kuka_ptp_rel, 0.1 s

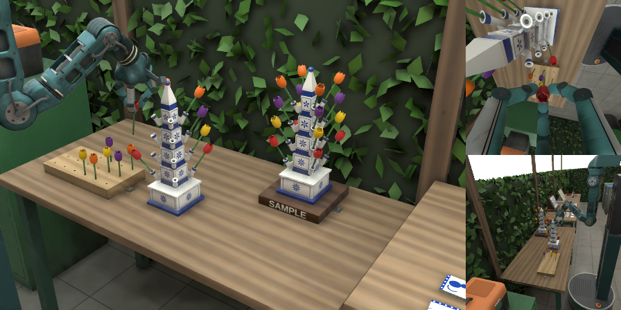R joints 21 -6 133 12 -84 -168, 394 -49 320, 16 27 -95, -92 40 -4, 19, tips 0 -19 152, 15 9 152, -15 9 152. Torso joints 834. Base. Camera -505 -1069 836, 71 54 -45, 60 -80 -1

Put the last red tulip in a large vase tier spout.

PTP_REL {A1 6.65, A2 -2.74, A3 -0.59, A4 2.75, A5 3.31, A6 -0.76}
GRIP(4.5)
